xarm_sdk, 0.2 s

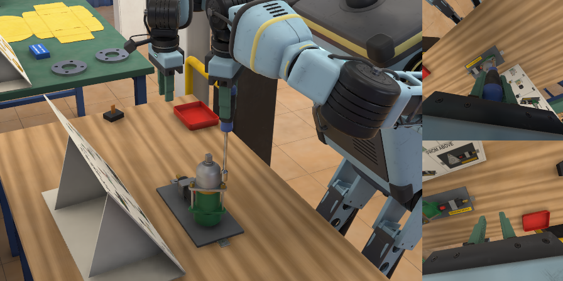R 434 -274 211, 0 0 -100, -1 -100 0, 30. L 428 37 316, -2 -1 -100, 72 70 -2, 29. Base. Camera 924 925 849, -39 -76 -51, -89 45 2
right.set_servo_cartesian([434.1, -274.1, 210.8, 179.8, 0.0, -0.4])
right.set_gripper_position(229)
left.set_servo_cartesian([427.8, 37.4, 316.3, -178.6, -0.4, 134.1])
left.set_gripper_position(225)
base.move(0.0, 0.0, 0.0)

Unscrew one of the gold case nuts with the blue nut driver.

right.set_servo_cartesian([434.0, -274.2, 210.9, 179.9, 0.0, -0.4])
left.set_servo_cartesian([428.7, 36.9, 309.2, -178.5, -0.3, 138.9])
left.set_gripper_position(0)
